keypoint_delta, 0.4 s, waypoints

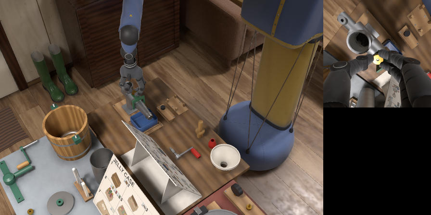R -185 1412 1330, 0 100 0, 98 0 -21, 12, tips 0 -19 176, 15 12 177, -15 17 178. Base. Camera 1621, -2 76 65, 100 3 0

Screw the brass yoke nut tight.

R500499498494501502507501499t500496500i500504500m500504500 B500500500
